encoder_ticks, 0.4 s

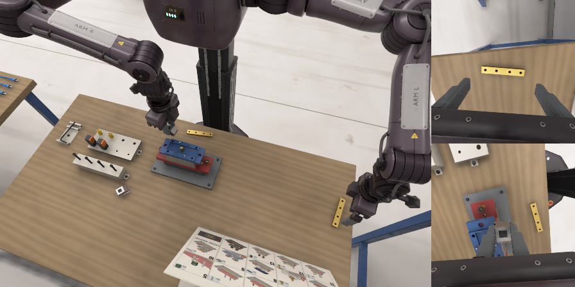R joints 98 15 -112 117 -69 -2 108, 332 -19 167, 0 0 -100, -99 12 0, 23. L joints 95 80 -126 74 -60 8 -14, 388 591 97, 0 0 -100, 98 -18 0, 108. Torso joints 871. Base. Camera 709 287 857, -46 -18 -87, -31 95 -3
3168,2218,771,3384,1267,2027,3272,23,3134,2959,618,2892,1360,2145,1885,108,871,0,0,2048

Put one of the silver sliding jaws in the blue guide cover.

3169,2171,770,3259,1276,2073,3124,0,3135,2962,618,2895,1359,2143,1885,108,871,0,0,2048
